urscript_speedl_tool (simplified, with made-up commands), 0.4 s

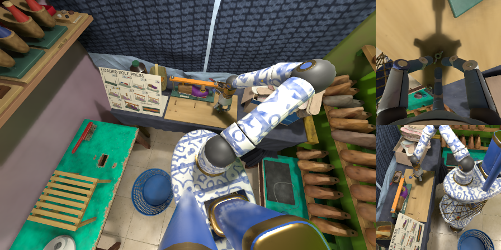R 235 758 466, 0 100 0, 95 0 32, 19, tips 0 -21 144, 14 8 144, -13 8 144. Base. Head -15 66. Camera 1571, 0 91 41, 100 0 0

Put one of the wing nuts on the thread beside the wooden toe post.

speedl(in_tool([0.000, -0.001, 0.049, 0.00, 0.00, 0.02]), a=5)
rq_move(202)
set_thumb([0.000, -0.033, 0.018])
set_index([0.048, 0.026, 0.025])
set_middle([-0.048, 0.030, 0.025])
set_base([0.000, 0.000, 0.000])
set_head([0.00, 0.00])
